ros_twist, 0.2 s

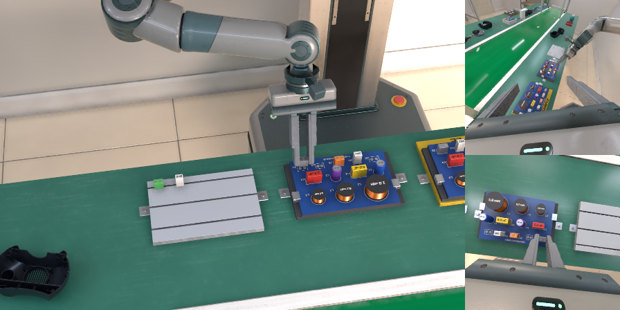R 518 -261 48, 33 0 -94, -1 -100 0, 19. L 547 190 312, 19 -79 -58, -86 -42 29, 128. Base. Camera 1511 -536 1306, -63 8 -77, 15 99 -2

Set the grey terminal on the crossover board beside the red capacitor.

right_twist: {linear: {x: -0.002, y: -0.002, z: -0.020}, angular: {x: 0.00, y: 0.00, z: 0.00}}
right_gripper: {position: 0.000}
left_twist: {linear: {x: 0.000, y: 0.000, z: 0.000}, angular: {x: 0.00, y: 0.00, z: 0.00}}
left_gripper: {position: 0.128}
cmd_vel: {linear: {x: 0.000, y: 0.000}, angular: {z: 0.00}}
